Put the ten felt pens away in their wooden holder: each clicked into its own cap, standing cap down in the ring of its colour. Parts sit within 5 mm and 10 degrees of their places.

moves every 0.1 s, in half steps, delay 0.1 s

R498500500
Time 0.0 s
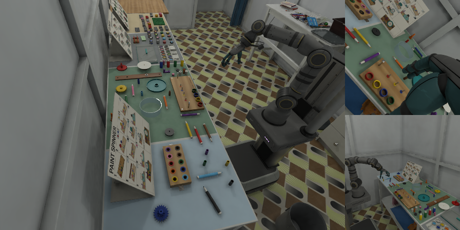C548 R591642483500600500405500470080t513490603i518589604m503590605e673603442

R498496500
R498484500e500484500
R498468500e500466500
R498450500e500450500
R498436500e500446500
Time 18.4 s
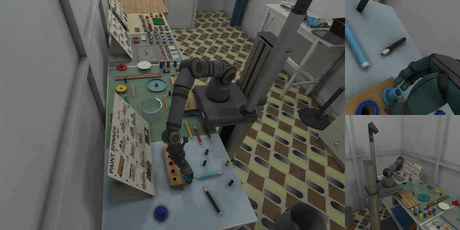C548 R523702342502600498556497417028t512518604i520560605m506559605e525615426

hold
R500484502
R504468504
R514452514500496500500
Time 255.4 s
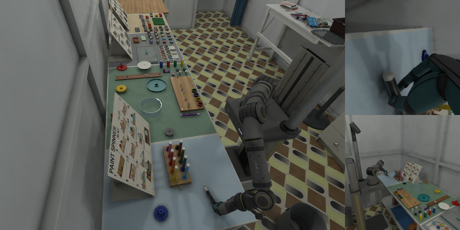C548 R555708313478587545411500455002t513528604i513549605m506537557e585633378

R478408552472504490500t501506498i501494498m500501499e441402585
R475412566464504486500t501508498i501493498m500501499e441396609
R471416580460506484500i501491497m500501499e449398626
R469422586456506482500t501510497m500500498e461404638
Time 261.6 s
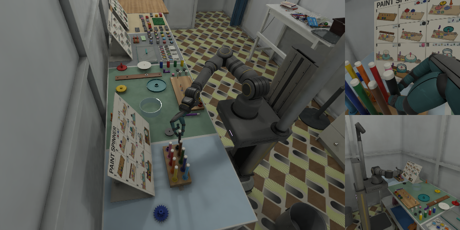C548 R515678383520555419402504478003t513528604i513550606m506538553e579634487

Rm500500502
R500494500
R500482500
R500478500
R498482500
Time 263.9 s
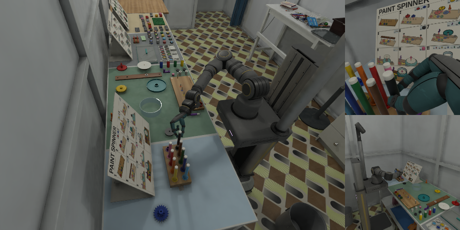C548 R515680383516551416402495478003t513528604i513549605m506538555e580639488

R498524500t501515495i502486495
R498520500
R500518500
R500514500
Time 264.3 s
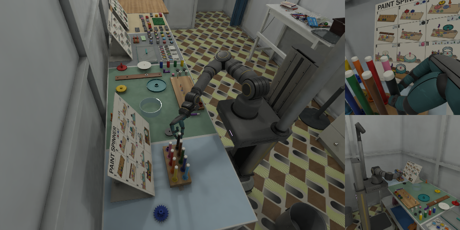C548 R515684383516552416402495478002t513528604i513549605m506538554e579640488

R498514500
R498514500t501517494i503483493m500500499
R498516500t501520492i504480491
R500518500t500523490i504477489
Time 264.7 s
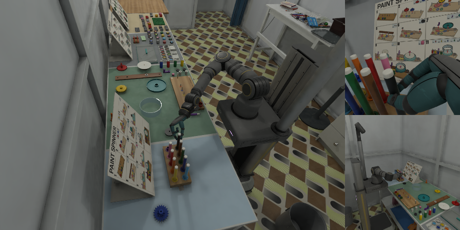C548 R515685383516552416402495479002t515529604i513549605m506538553e579641488

R500518500t500525488i505475487
R498516500t500528487i506473485
R498516502t499528486i505471484
R498510502t500528486
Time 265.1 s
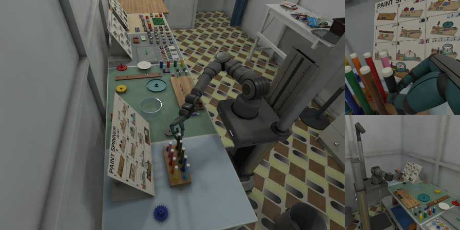C548 R515686383516551416402494479001t516529604i514549605m506538553e579642488

R500500500
R500490500e500492502
R500482498
R498480500
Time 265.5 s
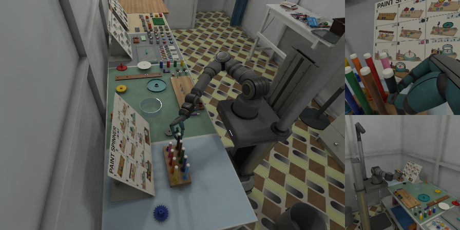C548 R515685383516552416402495478001t515529604i513549605m506538553e579641488

Rt502526488i505474486
Rt501519493i504481492
R500498500t500513496i502486495
Rt501513495
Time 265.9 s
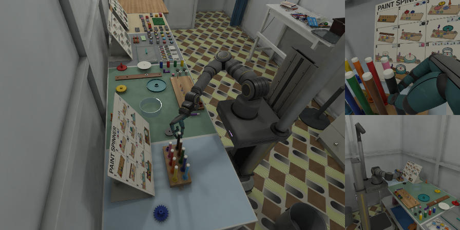C548 R515683383516552416402495478002t515529604i513549605m506538553e579640488

Rt501514495
hold
R500508500498500500500
R500514498t501510497i502489496
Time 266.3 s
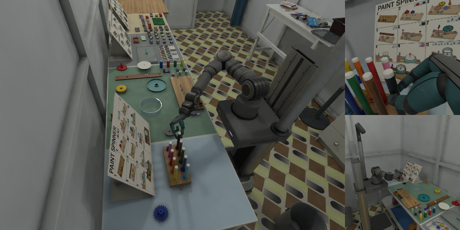C548 R515683383516552416402495478002t515529604i513550606m506538553e579640488

R500516500t500503499i500496499
Rt500499500i500501500
Rt500499500
Rt500499500i500502500
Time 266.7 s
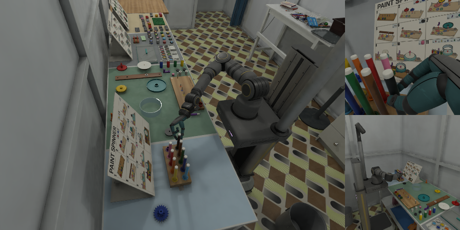C548 R515685383516551416402495479004t515527604i513551606m506538553e579642488

Rt500498500i500502500
Rt500494500i500506500m500500501
Rt499492500i500508500m500500502
Rm500499506
Rt499497500
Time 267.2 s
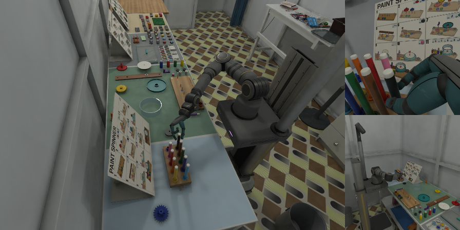C548 R515685383516551416402495479012t514522605i513556606m506538553e579642488

Rt499499500i500501499m499500505
Rm499500505
Rt499500500
Rm500500502
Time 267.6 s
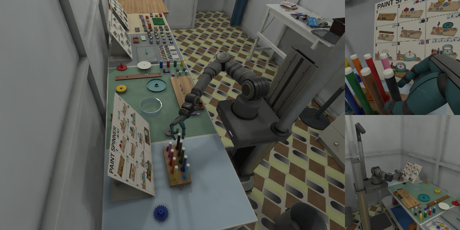C548 R515685383516551416402495479017t513519605i513560605m505537560e579642488

hold
hold
R498482500
R498464500
R500436500
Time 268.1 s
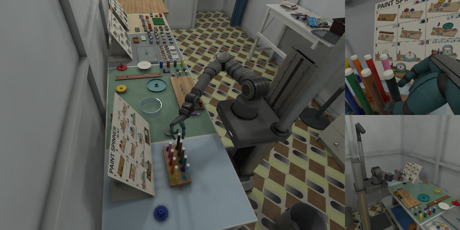C548 R515684383516552416402495478017t513519605i513560605m505536562e579642488

R500416504502502498500
R502392512508508494500
R504380522514514490500e536388496
R506390532522520484500
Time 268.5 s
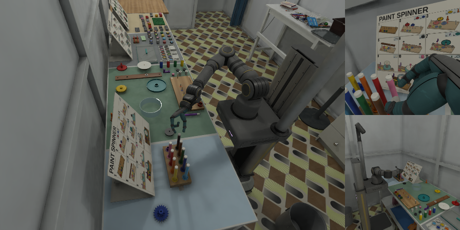C548 R515669384515553417402497481017t513519605i513560605m505536562e582633488

R508412540526526480500
R510442544530528478500
R510462544530530478500
R510476544532530476500
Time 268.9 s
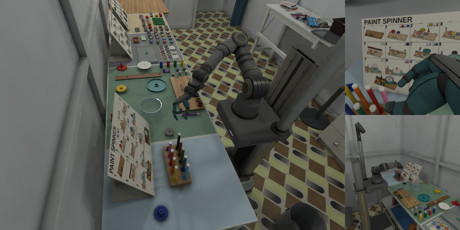C548 R516656391510564424401510496017t513519605i513560605m505536562e590613486

R508486546532530476500
R508494546532530476500
R508500546532528478500
R508506546532530478500
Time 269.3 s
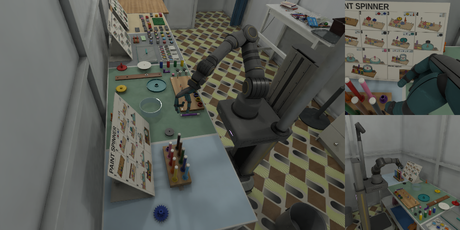C548 R518654399507576435404523517017t513519605i513560605m505536562e597601480

R506508546532530476500
R506512546532530476500
R506516546532530476500e496464458
R506520546532528478500
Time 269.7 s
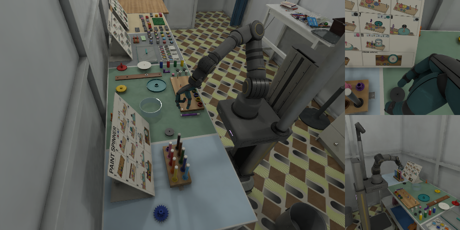C548 R519656407508585449413531538017t513519605i513560605m505536562e599593473

R506522546532530478500
R506526546532530476500
R506528546532530476500
R506532546532530476500
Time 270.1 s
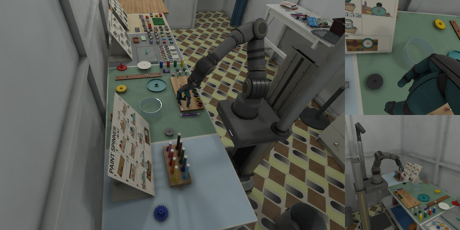C548 R521660416512592463425533558017t513519605i513560605m505536562e598587466

R506532546532530476500
R506534546532530476500
R506536546532530478500
R504540546534528478500e444502465
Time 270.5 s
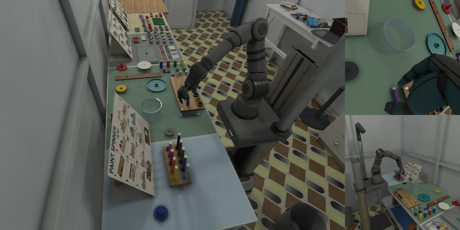C548 R522666424521595477442531575017t513519605i513560605m505536562e593582456

R504542546534528478500e434516483
R504548546532530476500
R506552548532530478500
R506558548532530478500
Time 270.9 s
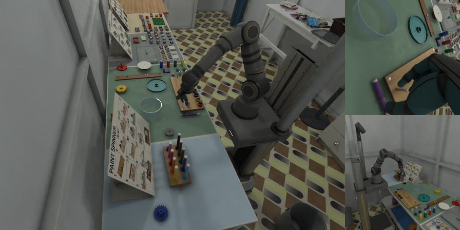C548 R524673432531595491459522589017t513519605i513560605m505537562e583584451

R506562548534528478500
R506570546532528478500
R504578542530528478500e418574505
R504582536524522482500e428574505
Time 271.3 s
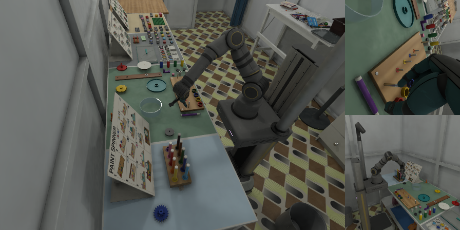C548 R525683440542591502477509597017t513519605i513560605m505537562e569592451

R502580526518516488500e440570505
R502568516510508494500
R502552506506504498500
R500532502
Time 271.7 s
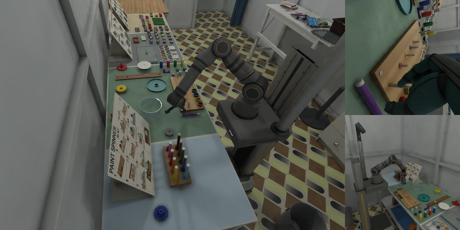C548 R526696445550587506487500599017t513519605i513560605m505537562e558604452

hold
hold
hold
hold
R500522500498500500500t500503500i500497500
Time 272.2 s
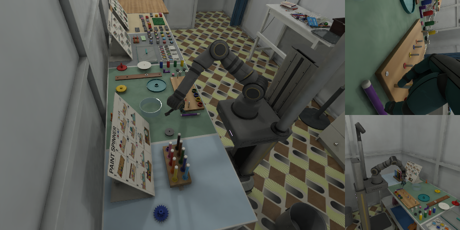C548 R526699445550587507487500599017t513519605i513560605m505537562e556606452

R500546500t500505499
R500560500t500502500i499500500
R500558500t500502500i500499500
R500546500t500505499i500495499m500500499
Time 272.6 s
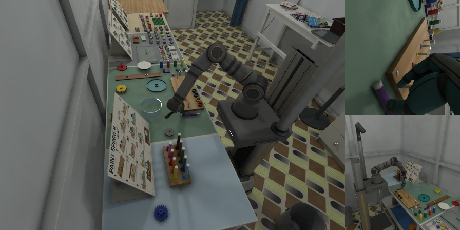C548 R526706445550587506487501599013t513522604i513558605m505537562e554610452

R500532502t500504500i500496500m500500501e490524504
R500518502t500503500m500500501
Rt500502501i500498501m500500501
R500502500t500503500i500497500
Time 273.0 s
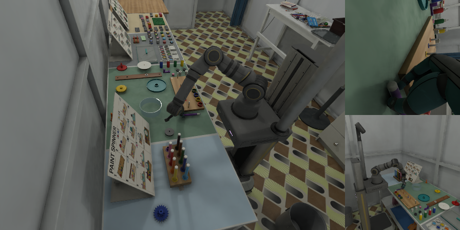C548 R526711445550587506487500599007t513526604i513555605m505536562e552614452

Rt500504500i500496500
Rt500505500i500495500
Ri500495500
Rt500501499i500498499
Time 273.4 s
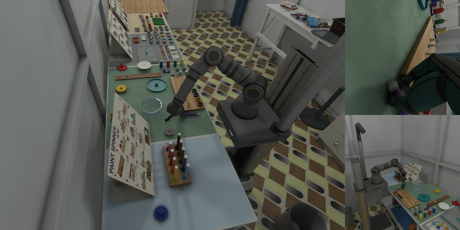C548 R526711445549587506487500599003t512529605i513553606m505536562e552614452

Rt501505498i501493498m500500499
R500492500t501510496i502489496m500500497
R500476498t501511496i502487495
R498454494496496502500t501509497i502490496m500500497
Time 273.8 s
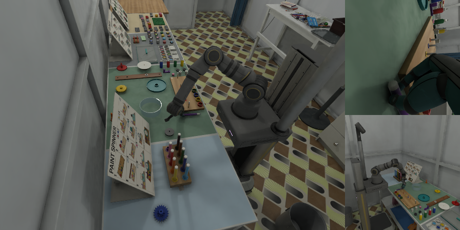C548 R526711445550587506487500599001t513530604i513551605m505537561e552614452

R496434484490490506500t501506498i501494498m500500497
R492424474482484512500t501505499i501496499e546434510
R488424462476478516500t501506499i501494499m500500497e554430514
R486430456470474520500t501508498i501493498e558436513
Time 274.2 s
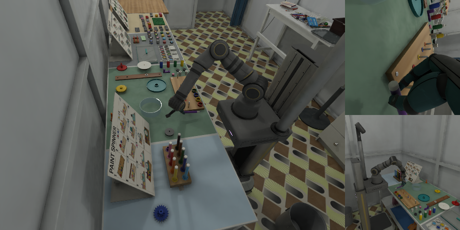C548 R525701442545589503481506598002t513529604i513551605m505537558e557606452

R486440452468472520500t501509497i501491497m500500497
R486448452466472522500t501510497i501490497
R484454452468470522500t501511496i502489496m500500498
R484458452468470522500t501512496m500501498
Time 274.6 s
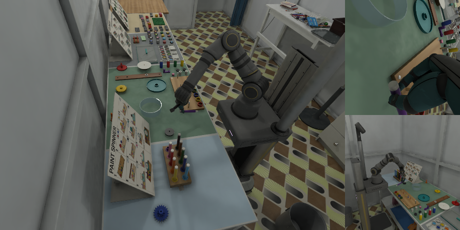C548 R522691434534594493464520591001t513530604i513551605m505537554e566596454

R484462450468470522500
R484464450466472522500t501510497i501490497e548478520
R482466452466472522500t501511496i501489496
R482468452466472522500
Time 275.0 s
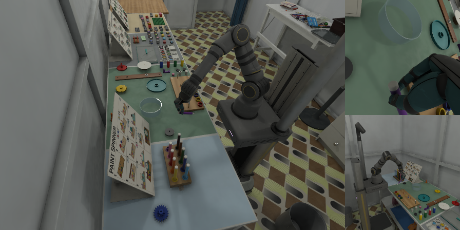C548 R519684425524595481446530579002t513530604i514551605m505538553e575590455

R482470452466470522500
R482472452466470522500
R482474452466470522500
R482474454466472522500
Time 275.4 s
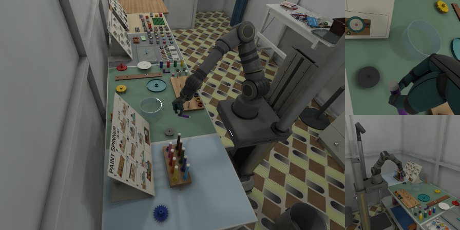C548 R516679416516593466429535562002t513530604i513551605m505538553e582589460

R484476452466472522500e516522544
R482476452466472524500t501510497i501490497e510528546
R482478452466470524500t502512496i502489496
R482478452466470522500
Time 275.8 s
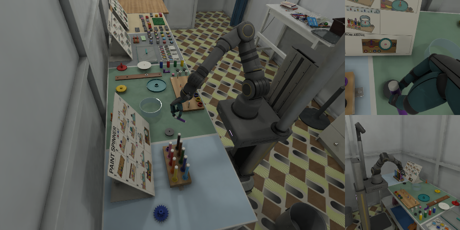C548 R513675407511586451416534542002t513530604i513551605m505538553e585592466

R482480452466470522500
R482480452466472522500t501510497i501491497
R480482452466472522500t501511497i501489497
R480484452466472522500t501512496
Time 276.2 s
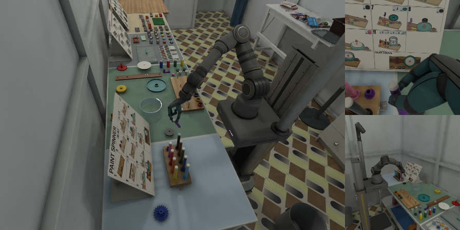C548 R510671399510577437406529520002t513530604i513551605m505538553e584598473

R480486452468470524500
R480486450466472524500t501511496i502488496
R480488450466472524500t501509497i502490497
R480490450466472522500t501508497i502491497
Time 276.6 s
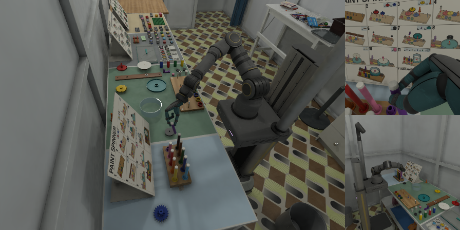C548 R507668390512565425402517499001t513530604i513551606m505538553e580610480

R480494452468472520500t501507498i501492498
R484502458472476518500t500504498i500495498m500500501
R486512468478482514500
R492516480486488510500m500500502
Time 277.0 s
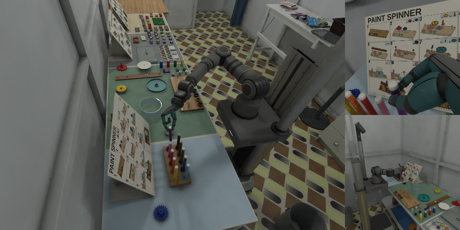C548 R504667382518553417402504482002t513529604i513551605m505538553e574631484

Rt501505499
hold
hold
R500500500
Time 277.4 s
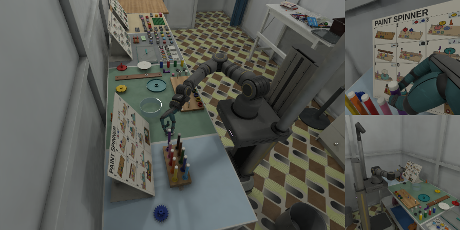C548 R503669380519550416403500478003t513529604i513551605m505538555e572641484

hold
R500502500
R500512500504500502500
R500522502506500504500
R500532502506500504500
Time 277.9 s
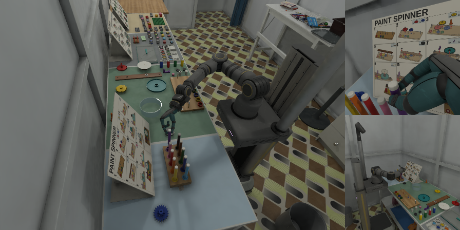C548 R503670380519550416402500478003t513529604i513551605m505538555e572641484

R500532502
R500524500
Re500512500
hold
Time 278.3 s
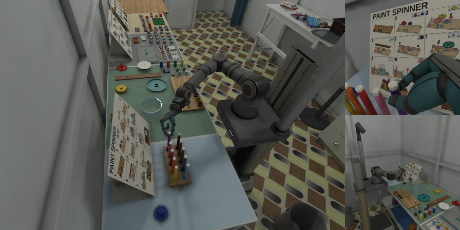C548 R503675380518553417402499478003t513529604i513551605m505538555e572641484

hold
hold
hold
R498508500500500502500t500509497i501491497
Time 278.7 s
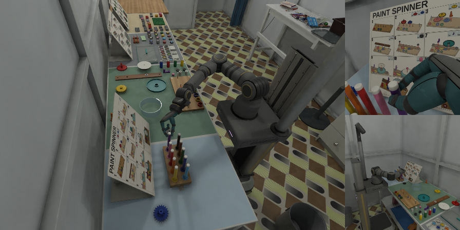C548 R503675380518553417402499478003t513529604i513551605m505538555e572642484

R498516502t501514495i502487496
R498522502m500500499
R498520502
R498518500i502487495
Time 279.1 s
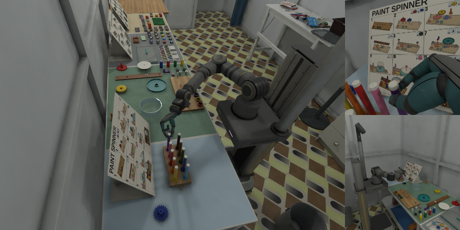C548 R503678381518553417403498478001t513530604i513551605m506538554e572644484

R500516500m500500499
R500514500
R500512500
R500514500t501515495i502486495
